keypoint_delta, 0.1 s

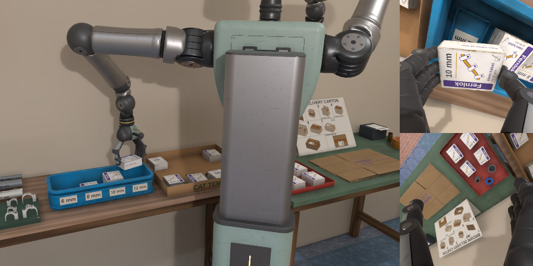R 466 195 1571, 0 100 0, -98 0 21, 126, tips 0 -75 145, 23 74 147, 0 74 147, -23 74 147. L -277 561 1417, 3 100 2, -73 4 -68, 80, tips 0 53 145, 23 -44 147, 0 -44 147, -23 -44 147. Base. Camera 1488, 1 30 95, 100 -2 0

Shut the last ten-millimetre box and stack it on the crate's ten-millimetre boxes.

R500500500500500500500500500m500500500r500500500 L475501481540499491459501512t500491501i500505500m500505500r500505500 B500500500
